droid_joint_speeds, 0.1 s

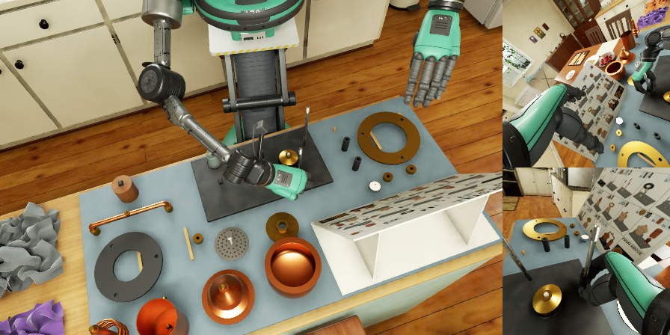R joints 63 12 -58 60 93 -69 -22, 517 70 60, -41 25 -88, 46 89 3, 10, tips 14 33 123, 24 58 125, 6 58 126, -10 43 56, -22 42 51. L joints 86 78 -52 111 91 -75 11, 479 301 344, 13 -5 -99, -92 38 -14, 96, tips 15 12 123, 21 -106 124, 4 -106 125, -13 -107 122, -28 -104 102. Torso joints 310. Base. Camera 997 -41 929, -52 -1 -85, 9 99 -7

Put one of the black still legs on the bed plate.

[0.00, 0.00, 0.00, 0.00, 0.00, 0.00, 0.00, 1.00, 0.000, 0.000, 0.000, 0.000, 0.000, 0.000, 0.000, 0.000, 0.000, 0.000, 0.000, 0.000, 0.000, 0.000, 0.000, 0.00, 0.00, 0.00, 0.00, 0.00, 0.00, 0.00, 0.00, 0.000, 0.000, 0.000, 0.000, 0.000, 0.000, 0.000, 0.000, 0.000, 0.000, 0.000, 0.000, 0.000, 0.000, 0.000, 0.000, 0.000, 0.000, 0.00]
